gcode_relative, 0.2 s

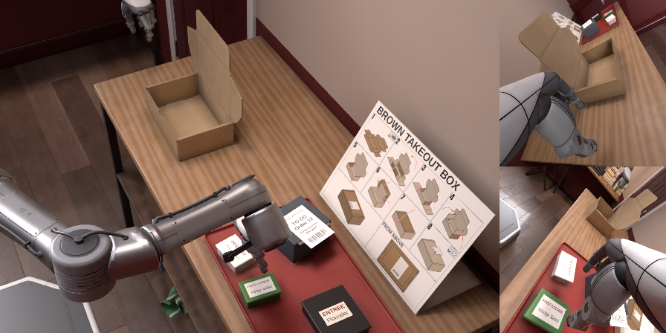R 601 -506 135, 14 -1 -99, 8 100 0, 52, tips 11 4 134, 16 97 135, 6 47 81, -11 44 71. L 647 370 168, 2 -5 -100, -42 91 -6, 38, tips 12 -13 134, 16 -88 136, 6 -47 80, -11 -44 71. Base. Camera 194 -1362 1333, 30 65 -70, 90 -43 -1

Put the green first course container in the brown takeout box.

T1 G91 G1 X0.0 Y0.0 Z0.0 A0.0 B0.0 C0.0 S52.2
T2 G91 G1 X-0.8 Y11.3 Z-0.1 A0.0 B0.0 C0.0 S38.3
M100 (base) 0.1 -10.3 -0.1
